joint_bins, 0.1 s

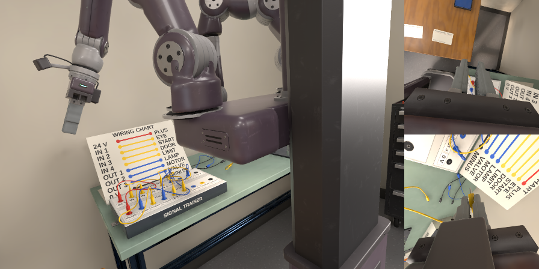R joints -45 21 46 114 -132 46 43, 398 -24 1047, 71 -4 -70, 51 71 48, 11. L joints 27 19 -11 143 -54 28 -68, 304 406 1178, 0 43 -90, 100 1 0, 18. Torso joints 873. Base. Camera -330 430 1240, 82 -54 -22, -57 -81 -12

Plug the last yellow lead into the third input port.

128 128 128 128 128 128 128 0 128 128 128 128 128 128 128 48 128 128 128 128
